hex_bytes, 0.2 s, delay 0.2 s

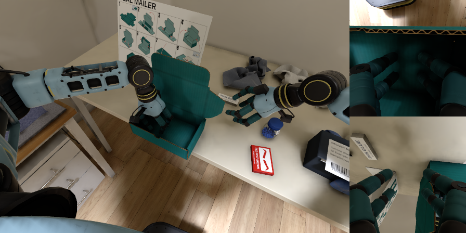R 196 416 360, -52 76 40, -47 14 -87, 46, tips 19 -31 131, 19 31 131, -19 31 131, -19 -31 131. L -59 502 354, 16 98 -9, -86 19 48, 30, tips 19 23 131, 19 -23 131, -19 -23 131, -19 23 131. Base. Head 20 52. Camera 1304, 0 79 62, 100 0 0

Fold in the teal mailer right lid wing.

7CB8F77FE80080080097D800800800800800800800800800800800800800800800800800800A5F800800800800800800800800800800800800800800800800800
